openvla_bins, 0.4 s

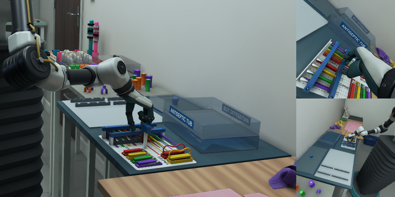R -34 93 1629, -6 97 25, 90 -6 44, 17, tips 14 31 124, 24 63 126, 6 63 125, -10 40 66, -22 39 60. Base. Camera 542, 6 -97 -24

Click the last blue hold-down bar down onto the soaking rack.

128 130 128 128 128 128 47 128 128 128 128 128 128 128 128 128 128 128 128 128 128 128 128 128 128
